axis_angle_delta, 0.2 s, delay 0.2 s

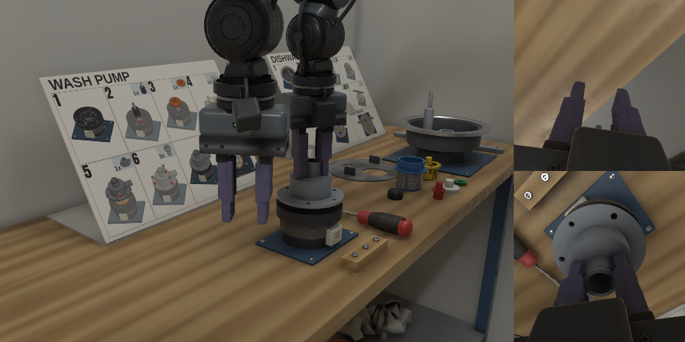R 422 37 129, 0 0 -100, 49 87 0, 29. L 353 279 150, 0 0 -100, -86 -52 0, 30. Base. Camera -4 689 374, 61 -73 -31, -77 -64 0

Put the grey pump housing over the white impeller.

right position: 0.0 0.0 -0.4; gripper: 0.0
left position: 0.0 0.0 0.0
base: 0.0 0.0 0.0
